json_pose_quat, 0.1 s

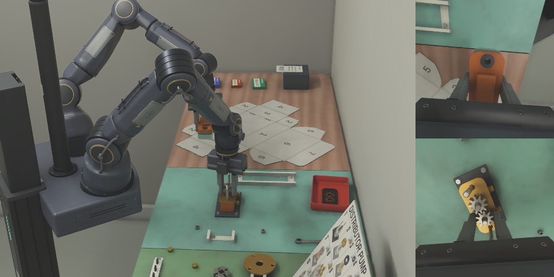R 380 -312 924, 0 0 -100, 61 -79 0, 31. L 462 -35 998, 0 0 -100, -82 57 0, 48. Base. Camera -436 -1711 1911, 42 79 -45, 87 -49 -3
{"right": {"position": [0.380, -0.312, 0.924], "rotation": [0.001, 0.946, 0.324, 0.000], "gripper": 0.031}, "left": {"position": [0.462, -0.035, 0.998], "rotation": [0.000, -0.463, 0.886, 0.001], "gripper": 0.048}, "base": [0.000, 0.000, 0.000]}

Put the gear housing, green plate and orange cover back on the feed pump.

{"right": {"position": [0.380, -0.312, 0.925], "rotation": [0.000, 0.946, 0.324, 0.000], "gripper": 0.043}, "left": {"position": [0.461, -0.035, 0.999], "rotation": [0.000, -0.463, 0.886, 0.000], "gripper": 0.038}}
